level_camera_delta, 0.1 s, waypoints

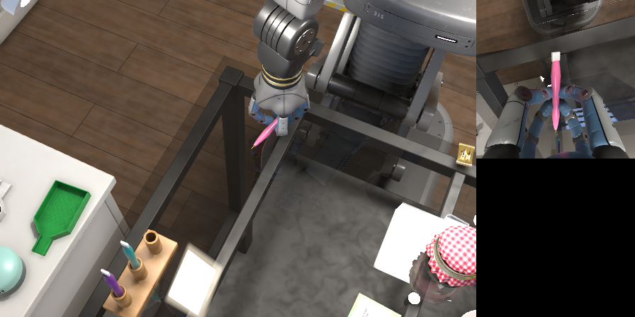R 52 814 498, 0 100 0, 9 0 -100, 14, tips 0 -14 122, 14 0 121, 0 14 121, -14 0 121. Camera 838, -2 89 46, 100 2 0

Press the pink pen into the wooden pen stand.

R499483501500500500486t500506497i491500495m500491495r508500496
